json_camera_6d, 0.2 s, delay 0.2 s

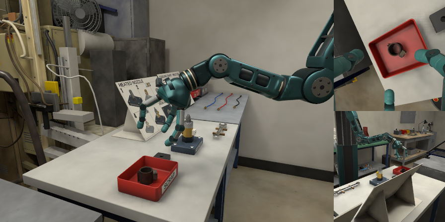R -24 58 616, -42 88 22, 90 37 24, 89, tips 0 -53 152, 46 26 153, -46 26 153. Base. Camera 369, 0 -97 -24
{"arm": {"position": [-0.024, 0.058, 0.616], "rotation": [-0.128, -0.293, 0.948, 0.898, 0.371, 0.236], "gripper": 0.089, "thumb": [0.000, -0.053, 0.152], "index": [0.046, 0.026, 0.153], "middle": [-0.046, 0.026, 0.153]}, "base": [0.000, 0.000, 0.000]}

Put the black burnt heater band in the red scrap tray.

{"done": true}
